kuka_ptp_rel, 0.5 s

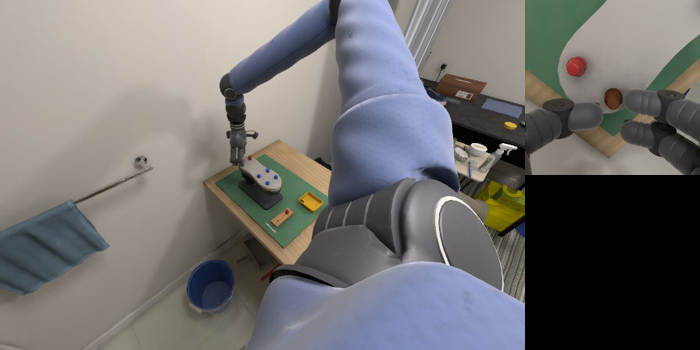R joints -56 123 23 98 -52 13 4, 698 -608 175, 0 0 -100, -52 85 0, 16, tips 0 -20 159, 15 19 160, -15 18 160. Torso joints 828. Base. Head -50 44. Camera 110 -72 847, 46 -55 -70, -76 -65 0

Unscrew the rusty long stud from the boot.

PTP_REL {A1 -3.94, A2 -3.81, A3 8.02, A4 -1.16, A5 -5.73, A6 -2.48, A7 51.41}
GRIP(15.7)
SET_torso({t1 1.2})
